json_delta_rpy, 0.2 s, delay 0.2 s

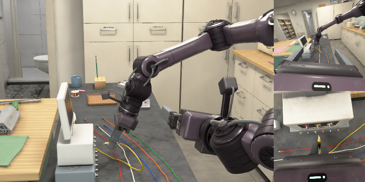R 554 -426 110, 43 -3 -90, -7 -100 0, 9. L 435 62 368, 3 -99 -10, -98 -1 -22, 110. Camera 682 825 641, -16 -95 -27, -99 17 0

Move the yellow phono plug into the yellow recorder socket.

{"right": {"position": {"x": 6.4, "y": 5.1, "z": -22.4}, "grip": 0.00}, "left": {"position": {"x": 1.1, "y": 0.1, "z": -0.1}}}
